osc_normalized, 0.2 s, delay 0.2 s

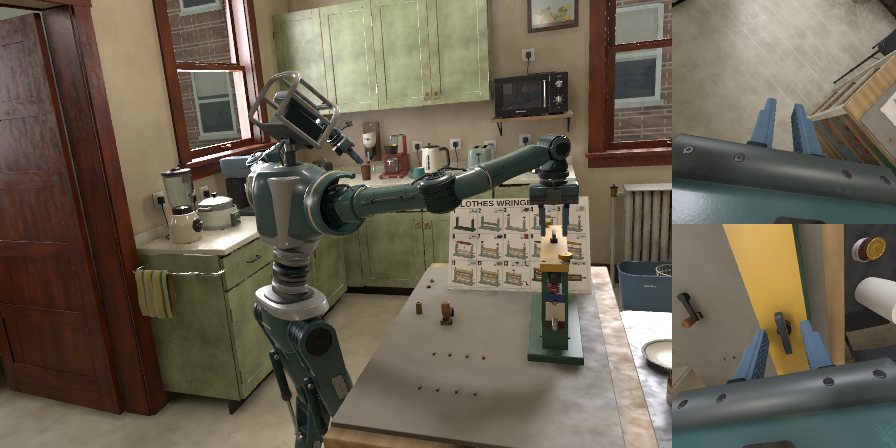R 426 -617 274, 0 0 -100, 60 -80 0, 39. L 531 392 386, 63 -16 -76, -25 -97 0, 20. Base. Camera -687 -1459 655, 49 84 -23, 85 -52 -10

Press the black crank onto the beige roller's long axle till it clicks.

[-0.048, 0.175, 0.161, -0.008, 0.015, -0.005, 0.30, 0.000, 0.000, 0.000, 0.000, 0.000, 0.000, 0.64, 0.000, 0.000, 0.000]
